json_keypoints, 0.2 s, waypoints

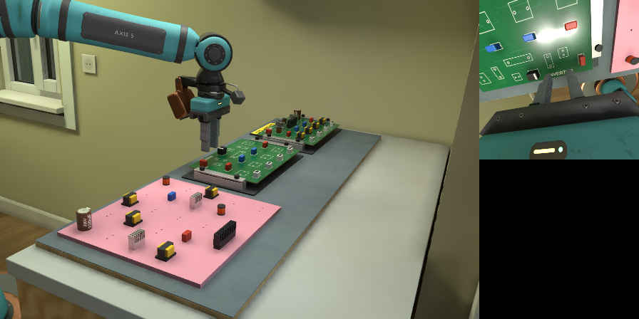R 585 296 75, 0 0 -100, -15 -99 0, 29. Camera 975 -674 409, -29 90 -33, 95 32 5
{"arm": {"points": [585.3, 296.0, 195.1, 589.1, 320.4, 75.2, 581.6, 272.3, 75.1]}}

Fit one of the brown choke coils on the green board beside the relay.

{"arm": {"points": [566.0, 223.1, 195.3, 569.7, 247.1, 75.3, 562.2, 198.9, 75.3]}}
